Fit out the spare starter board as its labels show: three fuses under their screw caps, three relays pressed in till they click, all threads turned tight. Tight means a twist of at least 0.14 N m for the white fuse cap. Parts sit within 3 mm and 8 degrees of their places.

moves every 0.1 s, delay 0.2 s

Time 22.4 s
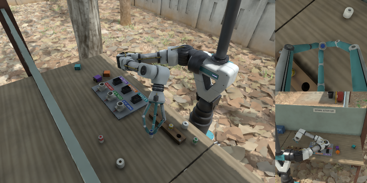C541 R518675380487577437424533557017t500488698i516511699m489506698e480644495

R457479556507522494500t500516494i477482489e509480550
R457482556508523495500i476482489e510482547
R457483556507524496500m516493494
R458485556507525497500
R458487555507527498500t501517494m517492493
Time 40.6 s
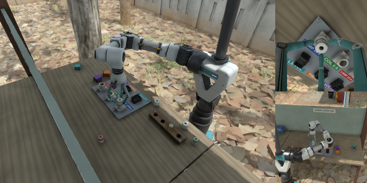C541 R475672430499600500417499556045t500471699i525515699m475515699e484618516

R501499500500439500500
R502499500500450500500
R502499500500468501500
hold
hold
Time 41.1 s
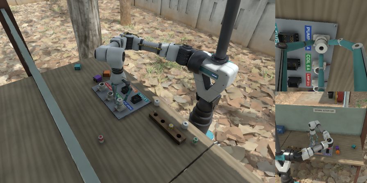C541 R475672430500600500403500474045t500471699i525515699m475515699e484620517

R501498500500498500500
hold
hold
hold
Rt500504500i496497500m504497500
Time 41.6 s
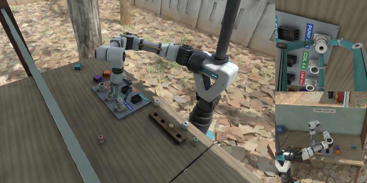C541 R475672430499600500406499465045t500471699i525515699m475515699e484620517

hold
Rt500504500i496497500
Rt500504500i496498500m504498500
Rt500504500i499500500m504498500
Rt500504500i500501500m504498500
Rt500501500i498499499m501500500
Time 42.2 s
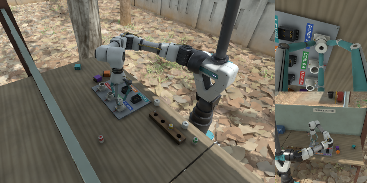C541 R475672430499600500406499465035t500476699i521512700m480512699e484620517

Rt500507498i488493496m509494497
Rt500512496i481489494m516490494
Rt500514495i480488493m518489493
R502499499500507500500m518490493
R502499499500519500500i481488493m519490493
R502499499500535500500e501496502
R502499499500550500500t500512497i482488494m517490494
R502499499500560500500
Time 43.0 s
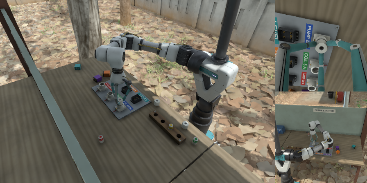C541 R475672430499600500404499472029t500480698i519512699m483510699e484620517

R502499499500566500500
R501499500500568500500
R501499500500569500500t500514496i480488493m518489493
R501499500500569500500e501497502
R501499499500569500500i480489493
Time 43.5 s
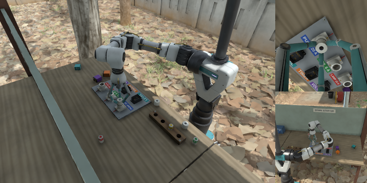C541 R475672430499600500413499549030t500479699i520511699m483510699e484619516

R501499499500569500500
R501499500500569500500
R501499500500569500500t500513496i481490494m517490494
R501499500500569500500e501498502
R501499500500570500500t500514495i480489493m518490493
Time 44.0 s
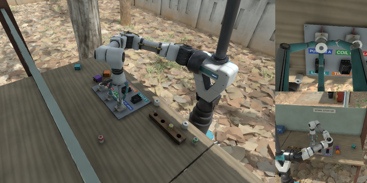C541 R475673430500600501491499600029t500479699i520511699m483510699e484618516

R501499500500570500500t500513496i482489494m517491494
R501499500500569500500t500514496i481489493m518490493
R501499500500569500500t500513496i482490494m517491494e501498502
R502499501500569500500t500514496i480489493m518490493
R502499501500569500500t500513496i482490494m517490494
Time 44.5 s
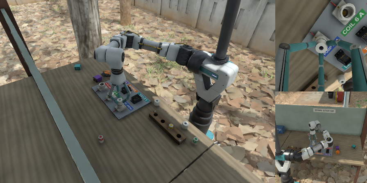C541 R475673430501600500577499563029t500479698i519511699m483510699e484617517

R502499501500569500500t500514496i480489493m518490493
R502499501500569500500t500517495i478487492m521489492e501497501
R502499501500564500500t500519494i476486491m524487491
R502499501500556500500t500520494i475485490m525486490
R502499501500541500500
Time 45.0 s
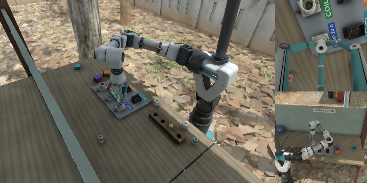C541 R475673430501600500596499472029t500479698i519511699m482510699e484616517

R502499500500524500500t500519494
hold
hold
hold
hold
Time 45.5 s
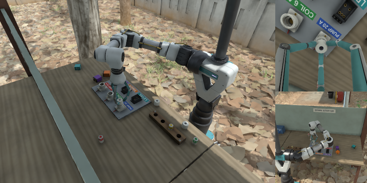C541 R475673430500600499569499427029t500479698i519511699m483510699e485615518

Rt500514496i481488493m519490493
R502498500t500505499i494496498m507496498
Rt500499500i501500500m499500500
R502498500501498500500t500499500i501501500m499501500
R502498500501488500500t500498500i501501500m499501500
R502498500500475500500t500498500i502501500m499501500
R502499500500458500500t500496500i504502500m496503500e500502501
R502499500500444500500t500496500m495504500
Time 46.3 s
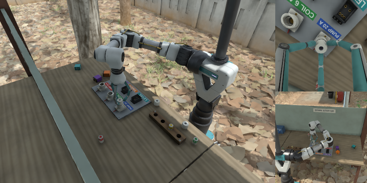C541 R475673430501600500572500431035t500476699i521513699m480511699e484615517

R502499500500436500500m496503500
R501499499500432500500
R501499499500431500500t500499501e500501501
R501499499500431500500
R502498500500431500500
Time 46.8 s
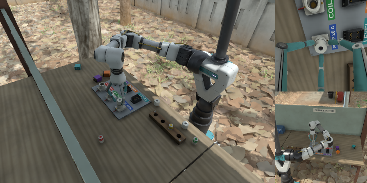C541 R475673430501600500600499494044t500472699i524514699m475515699e484616517

R502498500500431500500
R502499500500431500500
R502499500500431500500
R502499499500431500500e500503502
R502499499500431500500
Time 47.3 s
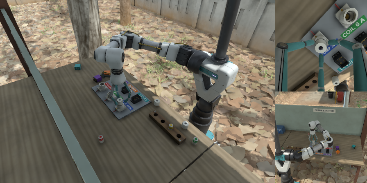C541 R475673430501600501553499585045t500471700i524514699m475515699e484617516

R502499500500431500500
R501499500500431500500
R501499500500431500500
R501499500500431500500e501502504
R502498500500431500500
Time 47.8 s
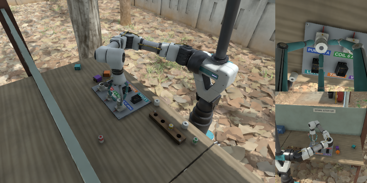C541 R475673430500600501461499592045t500471700i524514699m475515699e484618516

R502498500500431500500
R502499500500431500500
R501500500500432500500
R501499500500440500500
R501498500500451500500e500502501
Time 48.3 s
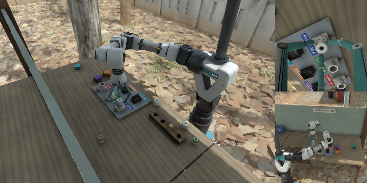C541 R475673430499600500402499520045t500471700i524514699m475515699e484619516

R501498500500468500500
R501499499500483500500
hold
hold
hold
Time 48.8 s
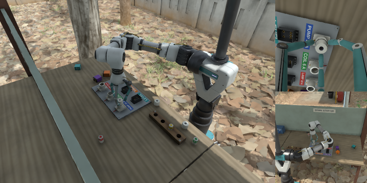C541 R475673430499600500406499466045t500471700i524514699m475515699e484620517

hold
R502498500t500506500i496497500m504498500
hold
Rt500506500i496498500m504498500
Rt500506500i496498500m504498500
Rt500506500i496498500m504498500
R501499500t500500499i501500500m504497500
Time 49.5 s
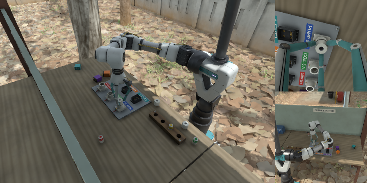C541 R475673430499600500406499465035t500477700i521512699m478513699e484620517

Rt500506498i494496498m505496498
Rt500514495i484490494m514491495
Rt500518495i480489493m517490494
hold
R501498500500507500500t500516495m517490494
R501499499500519500500i482488493
R501499499500535500500
R501499499500550500500
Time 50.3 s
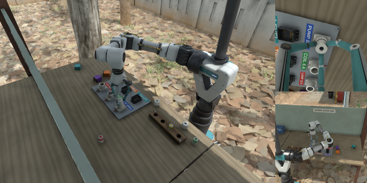C541 R475673430499600500406499467030t500480699i519512699m482511699e484620517

R501499500500561500500e501497502
R501499500500566501500
R501499500500569501500
R501499500500569500500t500518494i479487492m518489493
R501499500500570500500t500520494i476486491m521487492e501497502
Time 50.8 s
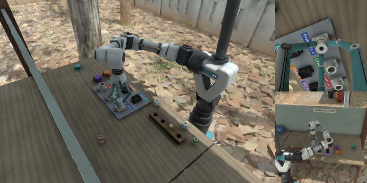C541 R475673430500600500403500523030t500480699i519511699m482511699e484619516

R501499500500570500500t500522492i474485489m523485490
R501499500500570500500
R501499500500569500500t500522493
R501499501500569500500
R502499501500569500500e501498502
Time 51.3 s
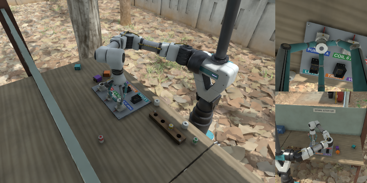C541 R475673430500600501464499593029t500480699i519511699m482511699e484618516

R502499501500570500500
R502499501500570500500
R502499501501570500500
R502499501501570500500e501497502
R503499501500569500500
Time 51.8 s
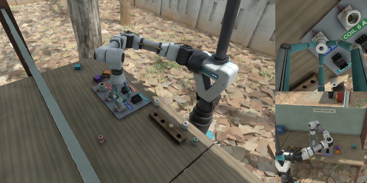C541 R475673430500600500565500576029t500480699i519511699m482511699e484617517

R503498501500569500500
R503499501500566500500i475484490
R503499500500561500500
R503499500500553500500e501497502
R503498501500545500500
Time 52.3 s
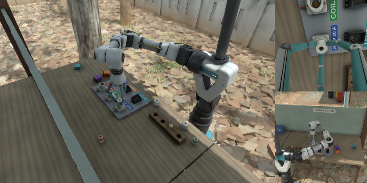C541 R475674430500600500600500490029t500480699i519510699m482511699e484616517

R503498500500536499500i472490490m519480491
R503498500500529499500i471494490m517477491
R503498500500521500500i469496490m515475491
hold
Rt501521493i469497490m515473491
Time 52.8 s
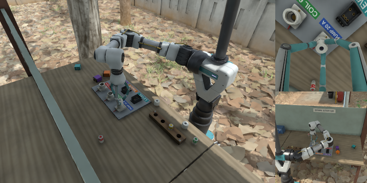C541 R475674430500600500575499434029t500480699i521505699m486516698e485615518

Rt501521493i469499490m514472490
Rt501521493i468500490m514471490
Rt501521493i468501490m513470490
Rt501516495i479494493m514482493
Rt500506498i492500498m504492498
Rt500499500i500501500m499500500
Rt500499500i501502500m499501500
R503497500t500499500i501502500m498501500
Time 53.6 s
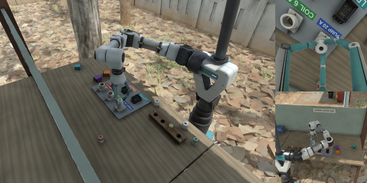C541 R475674430500600500569500427030t500479699i521504699m485516699e485615518

R505489498499498499500t500499500i502502500m498501500
R509481496499492499500t500495500i504504500m494501500
R515478492497482499500t500493500i504506501m493499501
R523480488495471499500t500494500i502506501m494498501
R529484484493463499500t500497499i500504500
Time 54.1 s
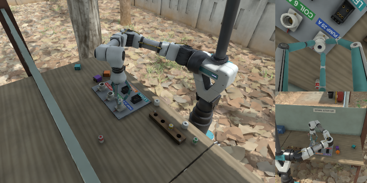C541 R476670430501600499572498430041t500472700i525508699m480518699e485614517

R533487482492458499500t500501500i500503500m498499500
R536490481491456500500e499502497
R538492480491455501500i500501500e499501497
R539493479490455501500
R540494479490455502500
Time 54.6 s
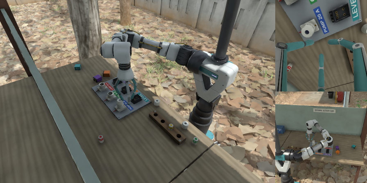C541 R489665423505599490597493477046t500470700i526514699m475515700e484614516

R540495478489456503500
R541496478489456504500
R542496477488456505500
R542497477488456506500
R543498477487456507500e496507489
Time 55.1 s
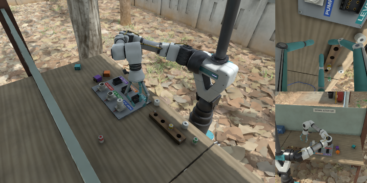C541 R505663414511598481592498539046t500470700i525514699m475515700e483615512

R543498477487457507500e496506487
R543498477486457508500
R543499476486458509500
R542500477485458510500
R542500476485458511500
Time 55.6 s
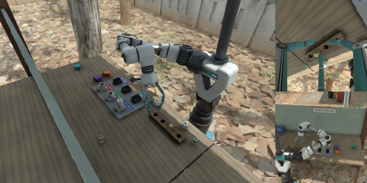C541 R522662404516594471552517584046t500470700i525514699m475515700e481617505

R542501477484459512500
R542501477484459513500e497509479
R542502478484460513500e498509477
R541502478483460514500e498510478
R540503478483460515500e498512477
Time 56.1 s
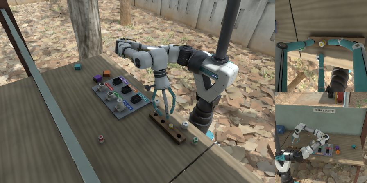C541 R538663395520591463500538593046t500470700i525514699m475515700e480620495

R539504478482460516500e499513476
R538504479482461517500e499513477
R537505480481462517500e500514478
R535507481481462518500e500515480
R533508481480463519500
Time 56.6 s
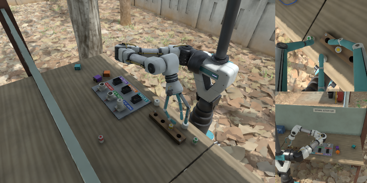C541 R555664385526585453439552560046t500470700i525514699m475515700e480623484

R530510482481464520500
R527512484481467519500
R521516487484473516500
R516519490488480512500
R510515494493488508500
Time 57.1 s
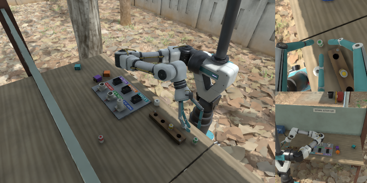C541 R567667378530579446410542512046t500470700i525514699m475515700e480628474

hold
hold
hold
hold
hold
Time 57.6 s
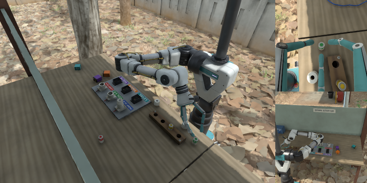C541 R571672376532576443406532491046t500470700i525514699m475515700e481633471

hold
R502500499
hold
hold
R501499499
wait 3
R502505498
R503511496
R504517495
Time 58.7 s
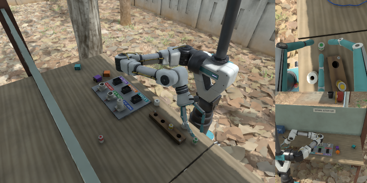C541 R571672375531576443406532491046t500470700i525514699m475515700e481633471

R505518494
R505518494
R504517494
R504515495
R503511497
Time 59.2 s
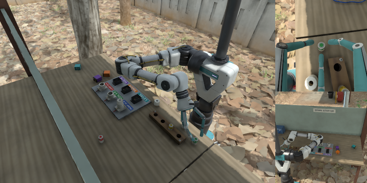C541 R572679373532576443406532491046t500470700i525514699m475515700e481637469

R503506498
hold
hold
hold
Rt500503500i498499500m502498500
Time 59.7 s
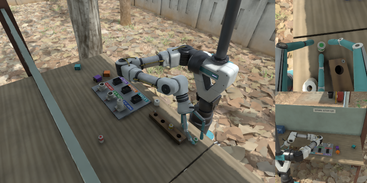C541 R573683372531576443406532491046t500470700i525514699m475515700e482639468

Rt500505500i496498500m504497500
Rt500505500i496498500m504497500
Rt500505500i496498500m504497500
Rt500505500i496498500m504497500
Rt500505500i496498500m504498500
Rt500505500i496498500m504498500
Rt500505500i496498500m504498500
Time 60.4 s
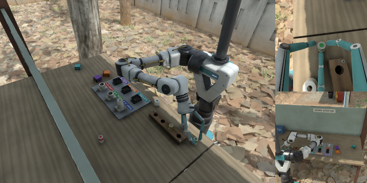C541 R573683372532576443406532491032t500478700i520511699m481511699e482639468

R501500500t500505500i496498500m504498500
Rt500501500i501500500m501500500
Rt500508497i491494496m509495496
Rt500515494i480488492m519489492
R501497500t500521492i473484489m525485489
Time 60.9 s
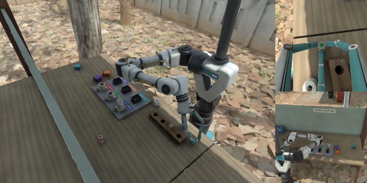C541 R573683372532576443406532491023t500484700i517510700m485509700e482640468

R501488500i473484489m522487491e498492504
R498477502i474483488m519490492e497486507
R488465509501502499500i475482488m519491492e495479519
R476458519503505499500i475481488
R461458530507510498500
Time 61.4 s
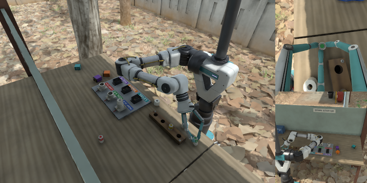C541 R572680372532576443406532491016t500487698i515510699m489505698e482637469

R451464539510516498500
R445471544512520497500
R442477546513523497500i476481488m519492492
R440482546513524498500e505484563
R440485546513525498500e508485562
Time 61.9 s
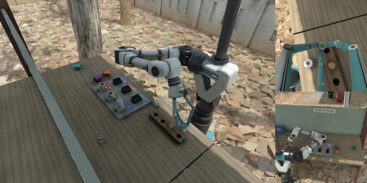C541 R558667382526580446406534505016t500487698i515510699m490505698e479628486

R440488547512526499500
R440490547511527499500
R439491547510527500500
R439492547509528501500t501518493i476481488m518492493
R440494547508528501500
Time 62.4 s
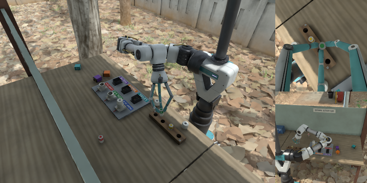C541 R529660403510588454418533546016t500487698i516509699m490506697e482622510

R440495547508529502500e518499545
R440496546507529502500e519499543
R440497546506530503500
R441499546504531504500
R441500546503532505500
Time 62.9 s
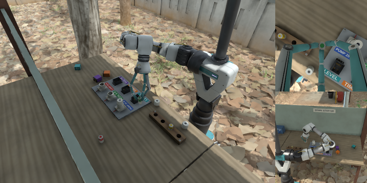C541 R502659422492593464442525578016t500487698i517509699m491507697e488621529

R442502545502533506500t501518494m516492494
R443504544501534507500
R447507541500535508500t501518493m515492494
R452510537499534509500t501518493
R463514529498529508500t501518493i474482487
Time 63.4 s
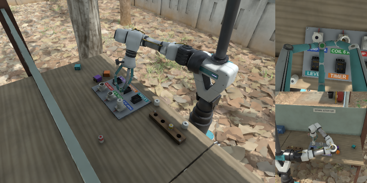C541 R476660441473593475481520596016t500487698i517508699m492507697e495623542

R475517520498522507500t501518493m514492494
R487514511498513505500t501518493i473482487
Rt501518494m514492495
Rt502518494
R501499499500501501500t502518494m513492495
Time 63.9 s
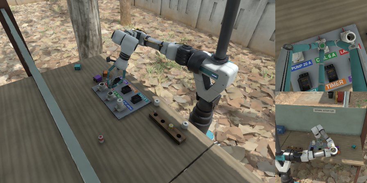C541 R459665453457589486516523596016t500487698i517509699m491507697e499625547

Rt502518493
Rt502518493
Rt502518493
R502499499502500499500t502518494
R502501498504500498500t502518494
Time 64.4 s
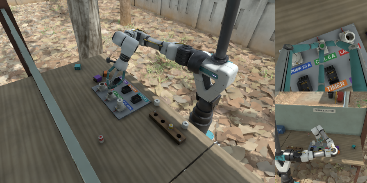C541 R459666453456589487518523596016t500487698i517509699m491507698e499625548

R502503497507500497500t502518494e491497489
R501505497508500497500t502518493
R501506497507500497500t502518493
R501509498505500498500t502518493
R502511499t502518494
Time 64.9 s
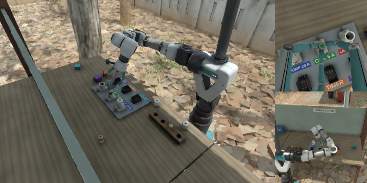C541 R459667453458590491518518597016t500487698i517509699m491507698e496624544

R502512500t502518494
R502513500t502518494
R502512500t502518493
R501510500t502518493
R501508500t502518493
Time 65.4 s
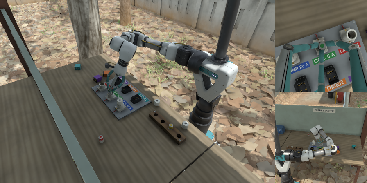C541 R459672453460591496518512598016t500487698i517509699m491507698e495625542

R501505500t502517493i473481486m513493495
R501503500t502517493
Rt502517494
Rt502518494
Rt502518494
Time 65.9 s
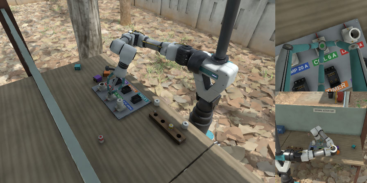C541 R459676453459591496518512598016t500487698i516509699m491506698e495626542

Rt502518494
Rt501513496i480485491m510495497
Rt500505499i493495498m503498499
Rt500499500i500501500m499500500
Ri501501500m499501500
R502497499t500499499i501501499m498501500
R506489497500499500500t500498500i501501500m497502501
